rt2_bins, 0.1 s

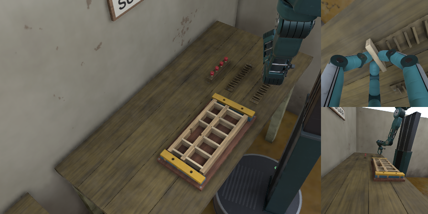R 82 -363 49, 0 0 -100, 97 23 0, 10, tips 0 -13 151, 14 8 152, -10 6 151. Base. Camera 102 968 1260, 30 -57 -77, -92 -39 -7

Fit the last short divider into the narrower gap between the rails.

0 128 128 138 128 128 128 255 128 128 128 128 128 128 128 128 128 128 128 128
